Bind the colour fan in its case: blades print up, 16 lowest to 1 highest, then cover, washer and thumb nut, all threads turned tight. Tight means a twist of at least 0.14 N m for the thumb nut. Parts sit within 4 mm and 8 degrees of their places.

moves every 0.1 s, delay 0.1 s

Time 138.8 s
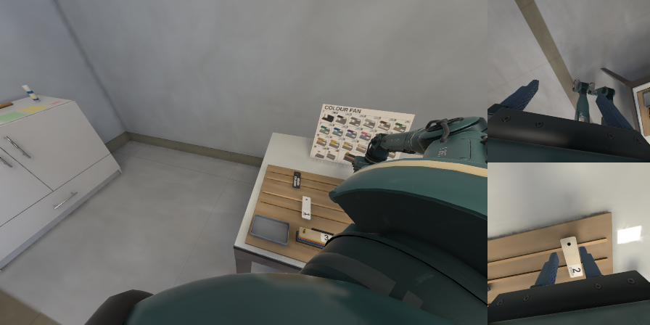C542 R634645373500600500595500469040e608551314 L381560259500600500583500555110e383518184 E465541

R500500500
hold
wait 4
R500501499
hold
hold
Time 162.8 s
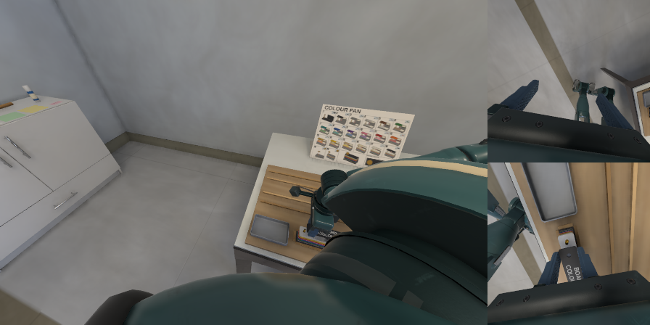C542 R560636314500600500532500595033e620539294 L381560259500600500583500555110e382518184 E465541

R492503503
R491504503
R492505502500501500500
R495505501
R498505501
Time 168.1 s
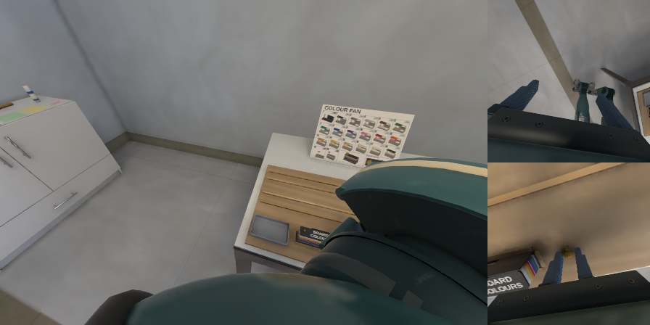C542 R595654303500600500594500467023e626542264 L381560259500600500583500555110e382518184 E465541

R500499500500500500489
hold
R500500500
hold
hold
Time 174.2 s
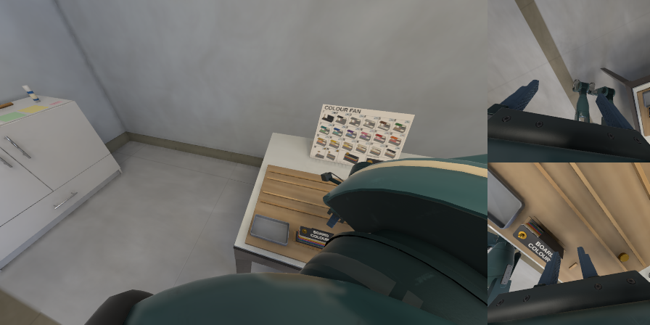C542 R585636321500600500581500558033e624533277 L381560259500600500583500555110e382518184 E465541

R541510509500529500500e502502489
R541511509500529499500e502504492
R541512509500528499500
R541513509500528500500
R540513509500529500500
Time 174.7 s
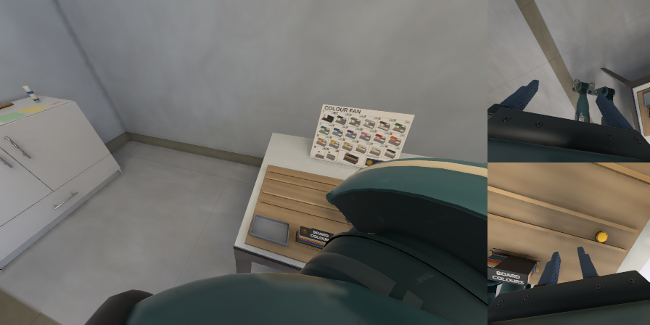C542 R608642326500600500600500507033e625536273 L381561259500600500583500555110e382518184 E465541

R537512508500528499500
R530509507500523499500e500507504
R523507505500518500500e500506502
R513504503500511500500e500504501
R506502502500505499500e500501501
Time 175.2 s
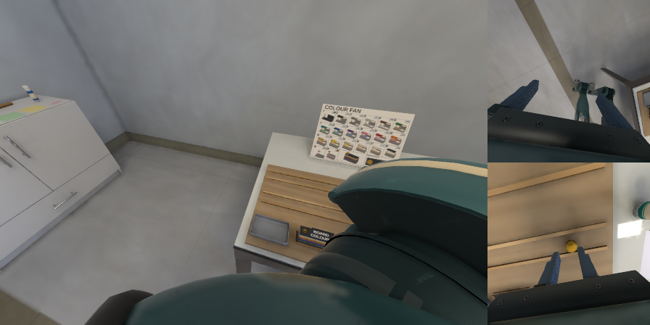C542 R622646329499600500595500468033e625538275 L381560259500600500583500555110e382518184 E465541

R502501500500502499500
hold
R500500500
hold
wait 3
R500504499
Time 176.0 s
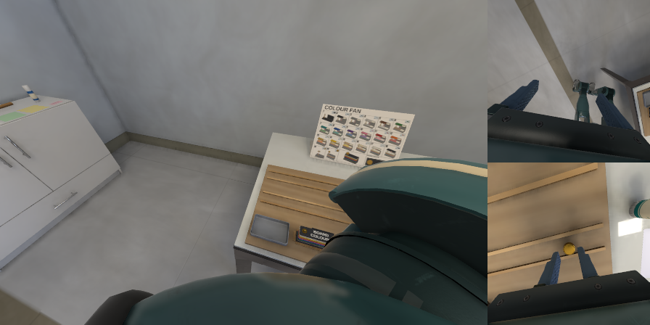C542 R623647329500600500594500467033e625538275 L381560259500600500583500555110e382518184 E465541

R500508499
R500510499
R500510499
R500511499
R500510500
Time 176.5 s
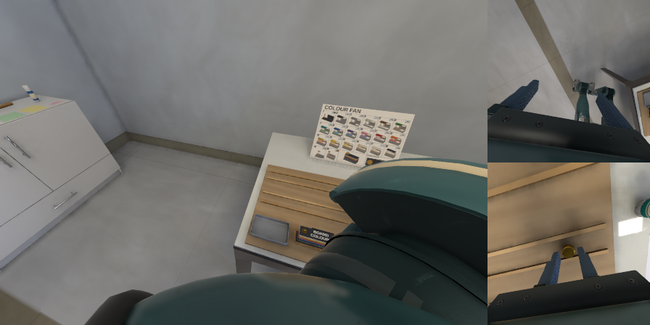C542 R623652329500600499594500467033e624540279 L381560259500600500583500555110e382518184 E465541

R500507501
hold
R499501500
R500501500500500500486
hold
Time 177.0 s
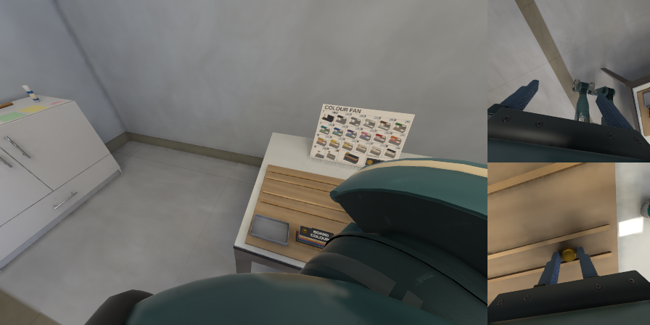C542 R623654329500600500594500467033e624541280 L381560259500600500583500555110e382518184 E465541

R500500500
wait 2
R500499500500500500494
hold
R500500500
hold
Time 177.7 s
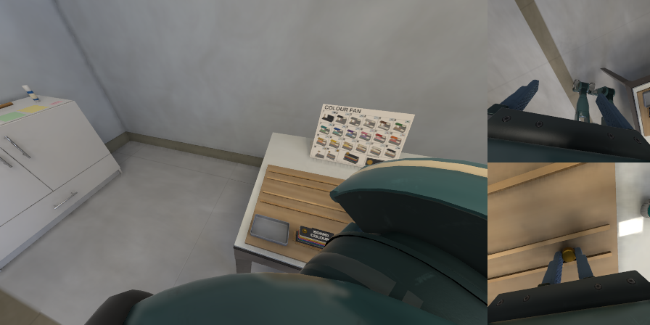C542 R623654329500600500594500467025e624541280 L381560259500600500583500555110e382518184 E465541

R500499500
R500493500
R498486500500499500500
R492477498500494500500e503492481
R485469496500488500500
R475469494500480500500
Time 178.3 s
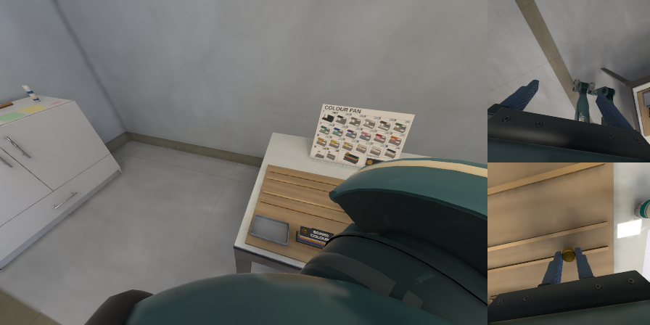C542 R619644328500600500597500476025e625538273 L381560259500600500583500555110e382518184 E465541

R467475492500474500500
R462482491500471501500e499491493
R459488490500471501500e499495498
R457493490500471500500e499499504
R457497490499471500500
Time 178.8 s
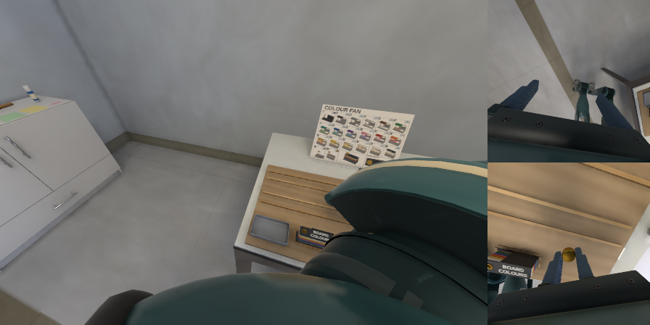C542 R599635323501600500596499528025e625532270 L381560259500600500583500555110e382518184 E465541

R457499490499471501500
R457500490500471501500
R456500490500471500500
R457500490500472500500
R458501490500471501500e494512527
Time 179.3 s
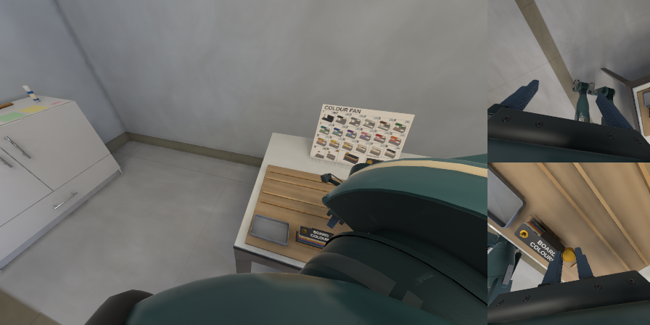C542 R575635318501600500567499574025e623534282 L381560259500600500583500555110e382518184 E465541

R461501491500472501500e493515527
R467500492499476500500
R476500494499482500500
R486500497500489501500
R494500499500495501500
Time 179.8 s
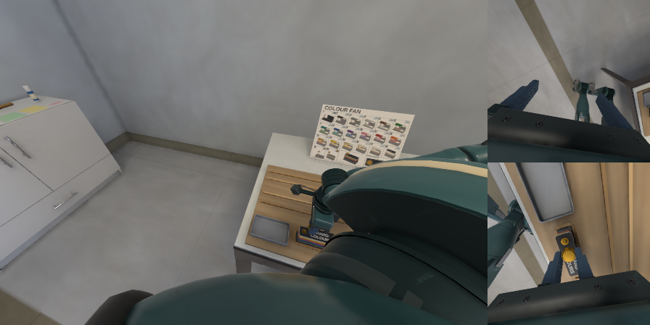C542 R559635314500600500533500594025e620540294 L381561259500600500583500555110e382518184 E465541

R499500499500498500500
R500500500
R500500500
hold
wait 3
R497501501500487500500
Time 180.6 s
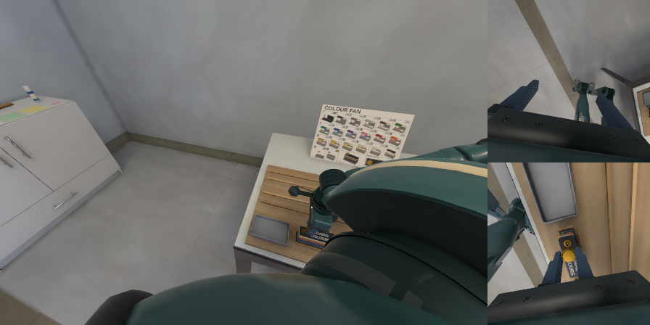C542 R559636314500600500532500595025e620540294 L381561259500600500583500555110e382518184 E465541

R494502502500473500500
R493503502500464500500
R494504502500461500500
R497504501500465500500
R499505500500471500500
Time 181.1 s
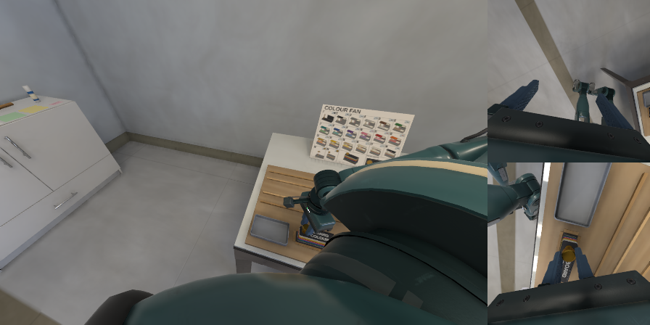C542 R556637315500600500471500596025e618541299 L381561259500600500583500555110e382518184 E465541

R500505500500482500500
R500504500500492500500
R500502500500497500500
hold
hold
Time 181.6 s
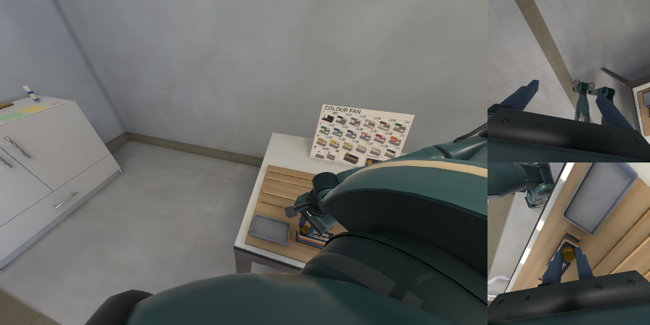C542 R556639315500600500454500589024e617542300 L381561259500600500583500555110e382518184 E465541

R500501500500512500500
R500501500500526500500
R500501500500538500500e502504498
R500501500500548500500
R500501500500552500500
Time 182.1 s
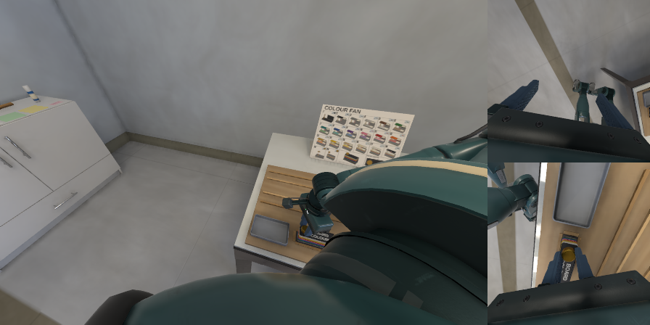C542 R556639315500600500506500600024e617542300 L381560259500600500583500555110e382518184 E465541

R500501500500552500500
R500501500500552500500
R500501500500552500500
R500501500500553500500
R500501500500553500500
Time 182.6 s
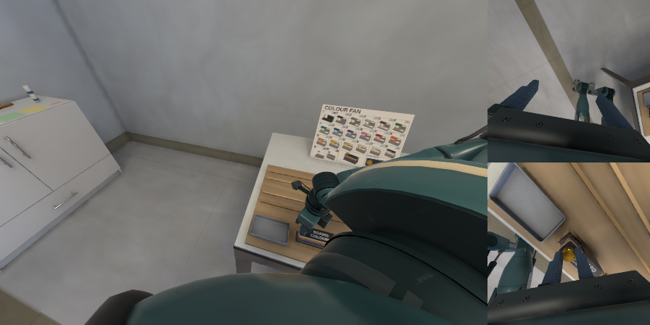C542 R556639315500600500586500551024e617543299 L381560259500600500583500555110e382518184 E465541

R500501500500552500500e503503498
R500501500500553501500
R500501500500553501500
R500501500500552500500
R500501500500552500500
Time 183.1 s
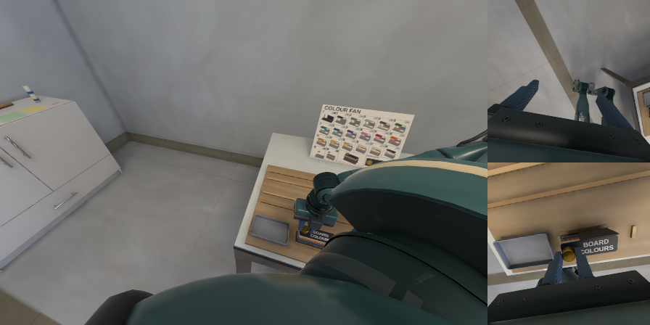C542 R556639315499600500590501457024e618543298 L381561259500600500583500555110e382518184 E465541

R500501500500552500500
R500501500500552500500e502504498
R500502500500550500500
R500501500500543501500
R500502500500532501500
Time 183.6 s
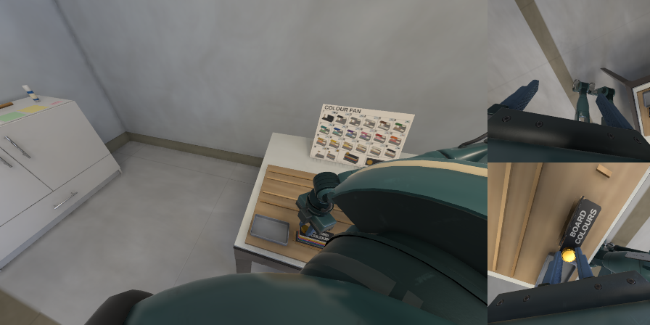C542 R556638315499600501520501402024e619544297 L381560259500600500583500555110e382518185 E465541

R500502500500518500500
hold
hold
R500500500500500500500
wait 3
R500500500500500500510
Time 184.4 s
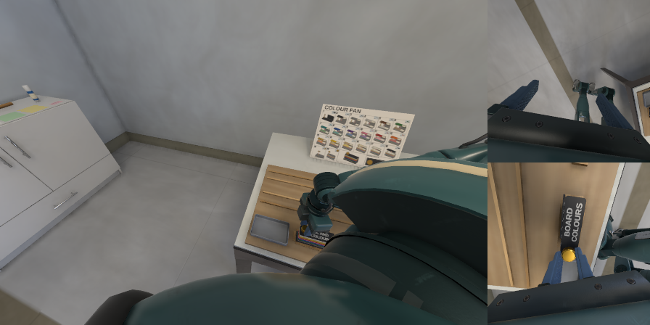C542 R556638315499600501504501400024e619544297 L381560259500600500583500555110e382518184 E465541

R500500500500500500507
hold
hold
R500500500500499500500
R500501500500488500500
R501501500500475500500
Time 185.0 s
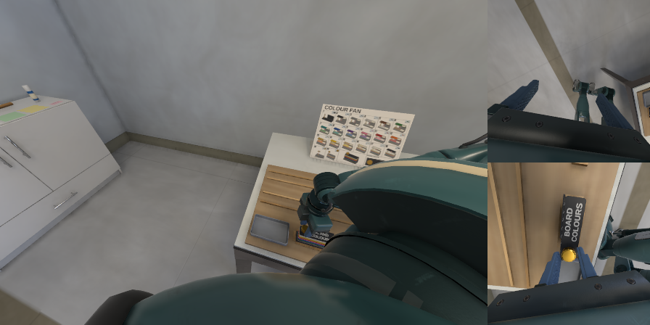C542 R556638315499600501507501400031e619544297 L381560259500600500583500555110e382518184 E465541

R501501500500461500500
R500500500500449499500
R500500500500443499500
R500500500500441500500
R500500500500442500500e500501500
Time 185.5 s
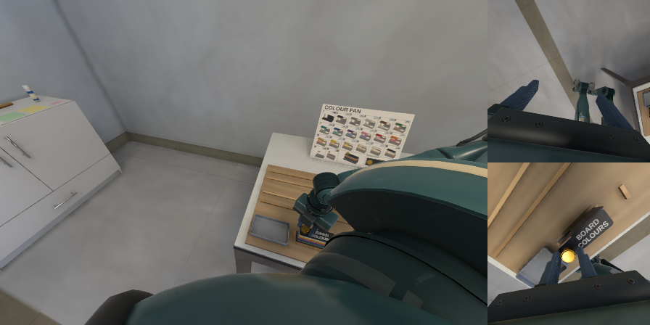C542 R556639315500600500580500440031e618543299 L381560259500600500583500555110e382518184 E465541

R500500500501442499500
R500500500501442500500
R500500500500441500500
R500500500500441499500
R500500500500442499500
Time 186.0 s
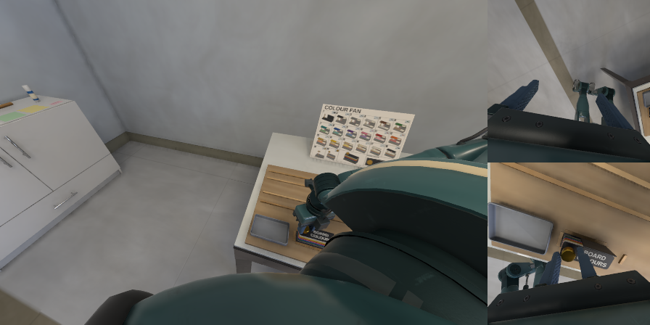C542 R556639315500600501589500545031e617542299 L381560259500600500583500555110e382518184 E465541

R500500500500442500500e501499499
R500500500500441500500
R500500501500441500500
R500500500500441499500
R500500500500441499500
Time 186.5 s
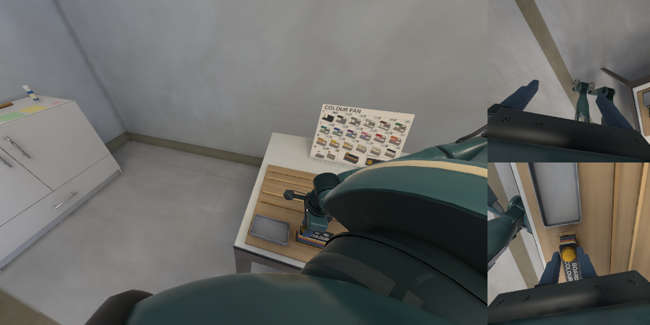C542 R556639315499600501501499600031e617541300 L381560259500600500583500555110e382518184 E465541

R500500500500442500500e502500498
R500500500500442500500
R500500500500441500500
R500500500500441499500
R500500501501442499500
